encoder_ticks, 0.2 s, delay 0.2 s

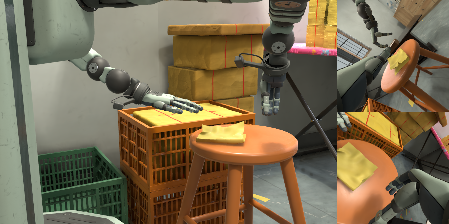R joints 104 101 64 111 49 7 -89, 377 -453 535, -10 2 -99, 99 10 -10, 57, tips 14 -24 97, 17 46 105, 3 45 105, -11 46 102. L joints 79 2 55 92 -8 14 -102, 373 -206 481, 12 -39 -91, -9 91 -40, 25, tips 53 -85 62, 22 -118 85, 4 -127 87, -14 -119 85. Torso joints 410. Camera -587 -531 748, 92 33 -22, 33 -94 -2
3235,3197,2781,3317,2600,2126,1040,57,14,-24,97,17,46,105,3,45,105,-11,46,102,2944,2070,2670,3091,1952,2208,891,25,53,-85,62,22,-118,85,4,-127,87,-14,-119,85,410

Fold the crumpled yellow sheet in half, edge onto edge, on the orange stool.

3230,3072,2764,3213,2617,2055,1023,57,14,-25,97,17,46,105,4,46,105,-11,47,102,2943,2070,2670,3089,1952,2207,891,25,46,-88,62,22,-120,81,3,-129,85,-15,-122,82,410
